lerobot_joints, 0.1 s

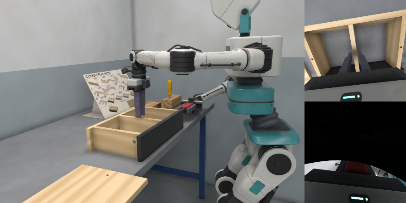R joints -7 55 -29 106 -27 47 -116, 362 -110 66, 26 96 0, -96 26 0, 42. L joints 91 32 -89 81 -89 91 -146, 537 175 120, 1 0 -100, -27 -96 0, 28. Torso joints 318. Base. Camera 246 1254 420, 21 -95 -21, -98 -20 -3
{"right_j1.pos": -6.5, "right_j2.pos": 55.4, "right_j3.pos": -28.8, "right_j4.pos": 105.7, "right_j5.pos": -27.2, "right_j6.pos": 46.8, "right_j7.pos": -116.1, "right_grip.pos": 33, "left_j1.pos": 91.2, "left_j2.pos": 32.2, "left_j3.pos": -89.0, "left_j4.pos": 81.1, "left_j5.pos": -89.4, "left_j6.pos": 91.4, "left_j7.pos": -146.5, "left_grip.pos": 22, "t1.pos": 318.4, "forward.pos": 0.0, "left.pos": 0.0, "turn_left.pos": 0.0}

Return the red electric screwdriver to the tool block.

{"right_j1.pos": -6.5, "right_j2.pos": 55.6, "right_j3.pos": -28.8, "right_j4.pos": 106.0, "right_j5.pos": -27.2, "right_j6.pos": 46.6, "right_j7.pos": -115.9, "right_grip.pos": 25, "left_j1.pos": 91.8, "left_j2.pos": 31.9, "left_j3.pos": -88.7, "left_j4.pos": 80.7, "left_j5.pos": -88.8, "left_j6.pos": 92.4, "left_j7.pos": -146.6, "left_grip.pos": 16, "t1.pos": 318.3, "forward.pos": 0.1, "left.pos": 0.0, "turn_left.pos": 0.0}
